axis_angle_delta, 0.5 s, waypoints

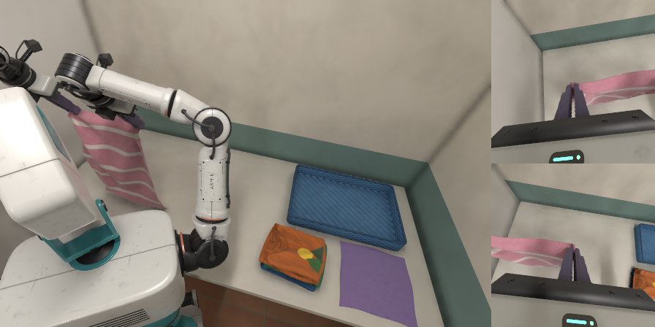R 431 -110 430, 44 -29 -85, -55 -84 0, 4. L 561 84 430, 44 -29 -85, -55 -83 0, 7. Base. Camera -267 -194 887, 67 -28 -69, -32 -94 7

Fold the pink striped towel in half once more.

right position: 4.6 -4.4 4.1; rotation: -0.56 -0.83 0.01 14.1; gripper: 0.0
left position: 4.7 -4.3 4.1; rotation: -0.54 -0.84 -0.01 14.0; gripper: 0.8
base: 0.0 0.0 0.0
